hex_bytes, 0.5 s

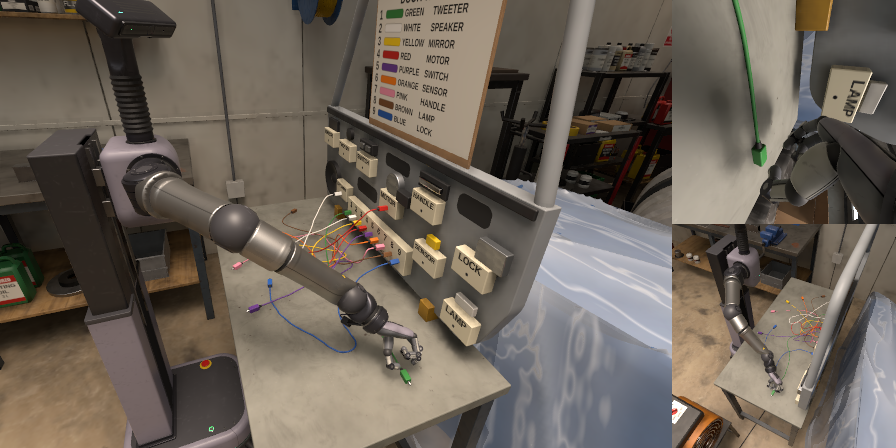R 176 641 516, 23 73 -64, 94 0 33, 16, tips 14 20 90, 14 59 92, 6 37 62, -8 34 55. Base. Camera 673, 1 48 88, 100 -3 0

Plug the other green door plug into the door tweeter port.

8A48028E28047FF7CDCD1800800800800800800800800800800800800800800800
